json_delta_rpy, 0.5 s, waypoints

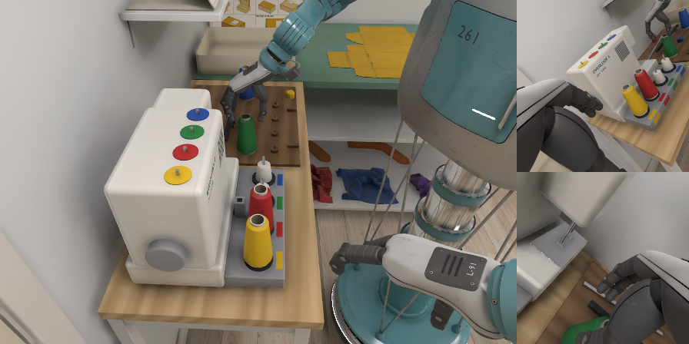R 435 -322 145, 2 3 -100, 88 -48 0, 55, tips 15 12 124, 21 82 126, 4 82 125. L 497 237 254, -4 -27 -96, -52 83 -21, 96, tips 15 12 123, 21 -106 124, 4 -106 125. Base. Camera 722 368 624, -31 -68 -66, -91 42 0

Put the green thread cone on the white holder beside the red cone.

{"right": {"position": {"x": -11.8, "y": -33.9, "z": -6.8}, "rotation": {"roll": -2.2, "pitch": 1.4, "yaw": 0.5}, "grip": 0.58, "thumb": {"thumb_x": 0.1, "thumb_y": -0.2, "thumb_z": 0.0}, "index": {"index_x": 0.0, "index_y": 0.2, "index_z": 0.0}, "middle": {"middle_x": 0.0, "middle_y": 0.4, "middle_z": -0.1}}, "left": {"position": {"x": -0.1, "y": 0.1, "z": 0.3}}}
